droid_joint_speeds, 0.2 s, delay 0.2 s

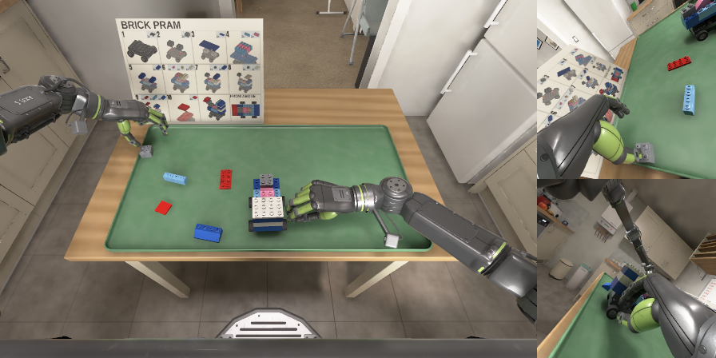R joints 24 46 -50 95 135 -53 -97, 364 -64 50, -1 69 -72, -2 72 69, 12, tips 15 33 125, 24 60 125, 6 60 125, -10 40 66, -21 39 59. L joints 82 42 -112 38 -22 59 90, 609 340 69, 6 -13 -99, -48 87 -14, 68, tips 15 -6 125, 23 -88 126, 6 -88 125, -10 -40 66, -22 -39 60. Torso joints 457. Base. Head 0 55. Camera 95 1 595, 57 0 -82, 0 -100 0

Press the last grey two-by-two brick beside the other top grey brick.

[0.00, 0.00, 0.00, 0.00, 0.00, 0.00, 0.00, 0.88, 0.000, 0.000, 0.000, 0.000, 0.000, 0.000, 0.000, 0.000, 0.000, 0.000, 0.000, 0.000, 0.000, 0.000, 0.000, -0.12, -0.12, 0.05, -0.22, 0.04, 0.05, -0.09, 0.30, 0.000, 0.000, 0.000, 0.000, 0.000, 0.000, 0.000, 0.000, 0.000, 0.000, 0.000, 0.000, 0.000, 0.000, 0.000, 0.000, 0.000, 0.000, 0.00, 0.00, 0.00]
